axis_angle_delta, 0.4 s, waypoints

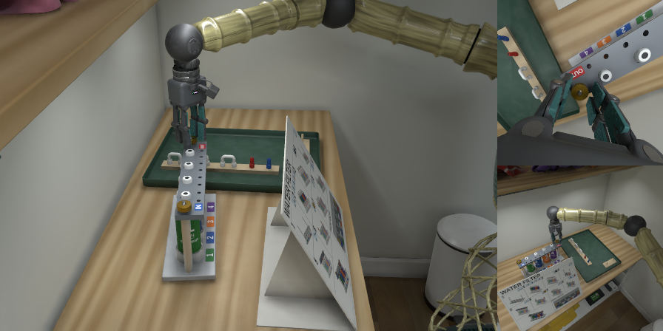R 933 -139 1002, -1 0 -100, 72 70 0, 36. Base. Camera 815 1047 1557, -2 -88 -48, -100 2 0

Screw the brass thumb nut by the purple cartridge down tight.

position: 0.0 0.0 0.0; rotation: 0.02 0.00 1.00 7.2
base: 0.0 0.0 0.0
